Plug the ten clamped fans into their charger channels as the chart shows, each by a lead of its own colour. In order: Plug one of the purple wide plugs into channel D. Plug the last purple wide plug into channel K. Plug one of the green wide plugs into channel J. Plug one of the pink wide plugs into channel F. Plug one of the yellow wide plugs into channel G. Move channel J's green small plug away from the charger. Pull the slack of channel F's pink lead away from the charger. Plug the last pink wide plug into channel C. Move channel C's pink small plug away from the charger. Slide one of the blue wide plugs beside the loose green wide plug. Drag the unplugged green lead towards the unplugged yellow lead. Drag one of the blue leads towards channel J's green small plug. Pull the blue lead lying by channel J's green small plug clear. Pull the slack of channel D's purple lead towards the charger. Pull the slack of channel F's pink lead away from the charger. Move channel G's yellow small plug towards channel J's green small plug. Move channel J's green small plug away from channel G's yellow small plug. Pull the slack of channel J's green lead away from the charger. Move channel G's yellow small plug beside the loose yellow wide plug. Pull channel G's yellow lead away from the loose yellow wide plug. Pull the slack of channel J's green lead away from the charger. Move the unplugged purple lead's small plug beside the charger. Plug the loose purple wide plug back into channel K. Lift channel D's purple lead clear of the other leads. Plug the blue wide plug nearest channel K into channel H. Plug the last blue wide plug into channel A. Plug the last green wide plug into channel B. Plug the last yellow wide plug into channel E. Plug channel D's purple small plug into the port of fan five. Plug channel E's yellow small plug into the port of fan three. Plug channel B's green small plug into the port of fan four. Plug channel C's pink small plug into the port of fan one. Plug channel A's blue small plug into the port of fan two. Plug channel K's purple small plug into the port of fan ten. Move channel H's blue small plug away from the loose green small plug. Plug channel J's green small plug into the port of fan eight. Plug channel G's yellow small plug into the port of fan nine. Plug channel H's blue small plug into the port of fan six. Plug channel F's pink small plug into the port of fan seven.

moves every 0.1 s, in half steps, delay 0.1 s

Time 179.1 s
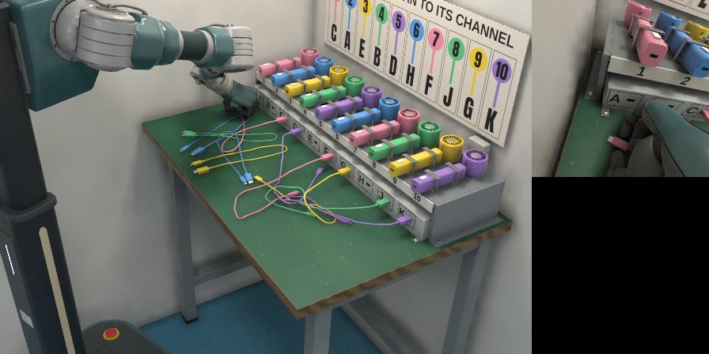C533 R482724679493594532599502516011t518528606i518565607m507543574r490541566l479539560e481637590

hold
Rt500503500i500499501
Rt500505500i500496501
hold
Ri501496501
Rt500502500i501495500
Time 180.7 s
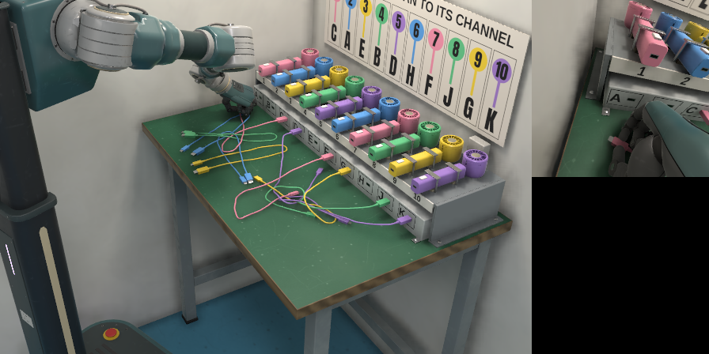C533 R481723678492595532599502517000t518535606i518557607m507543569r490540561l479540555e481637589

R449484497500476500500t501511494i502490494m500500497l500500498
R444488496500474500500t500508496i501492496m500500497r500501497l500501498
R445494492500470500500m500500497l500501498
R447498489500468500500m500501498r499501498l500501498
R447502485500466500500
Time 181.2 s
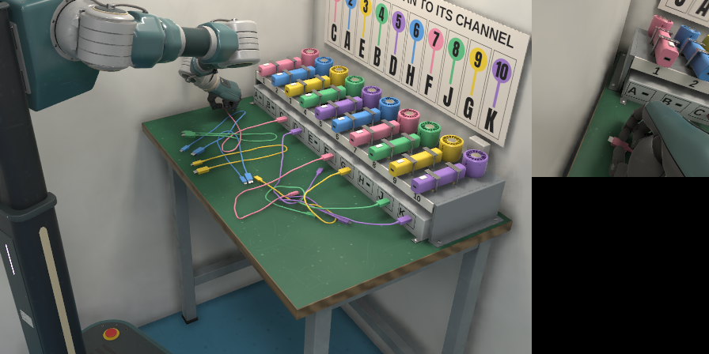C533 R469720677486595529592502538000t518535606i518558608m507544564r490541557l479541552e484634588

R445502483500466500500
R449504482500466500500i502492495m500501499r500502499
R454508485500470500500
R469514488500478500500
R481518493500486500500
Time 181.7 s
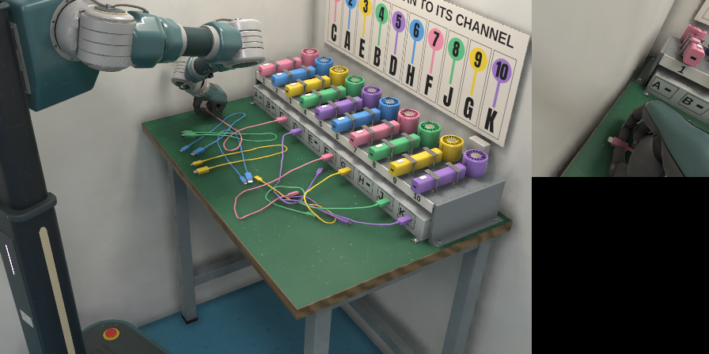C533 R457721673479595524579502561001t518535606i519558608m507545563r490543556l478541551e486633586

hold
R496504499
hold
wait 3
Rt500504498i500496498
Rt501500500i500499500
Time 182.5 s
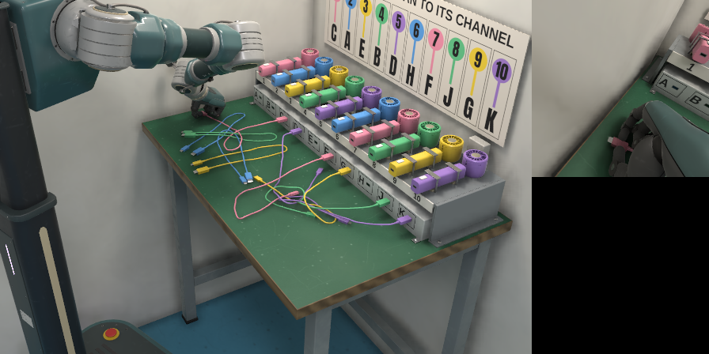C533 R455724672477595523576502565001t518535606i519558608m507545562r490543556l478541551e486634586

Rt500499500i500501500
Rt500498500i500502500
Rt500498500i500503500
Rt500497500
Rt500495500i499506500m500499504r500498504l500500502
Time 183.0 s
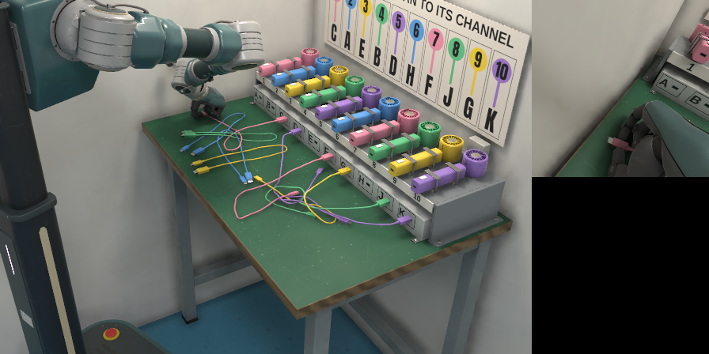C533 R455723672477595523576502565005t518533606i519560608m507545562r490543556l478541551e486634586

Rm500498507r500499503l500499503
Rt500498500m500498507r500498507l501498506
Rm500500506
R498490499i499501500m500500505r500500504l500500503
R497474497r500500502l500500502
